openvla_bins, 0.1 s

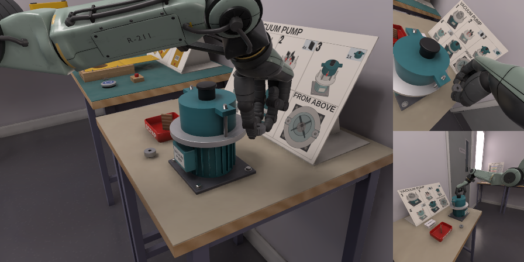R 116 -11 611, 7 90 44, 57 -40 72, 20, tips 20 36 148, 30 75 150, 7 75 149, -13 51 67. Base. Camera 405, -6 -90 -44

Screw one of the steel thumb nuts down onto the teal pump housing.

121 113 122 127 111 119 11 128 128 128 128 128 128 128 128 128 128 128 128 128 128 128
